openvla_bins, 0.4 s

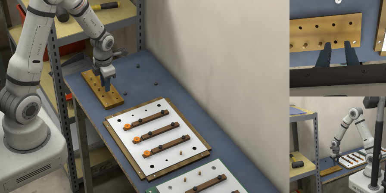R -157 -42 1935, 0 74 67, 48 59 -65, 26. Base. Camera 1344, 0 -74 -67

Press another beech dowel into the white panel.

108 116 146 128 128 128 61 128 128 128
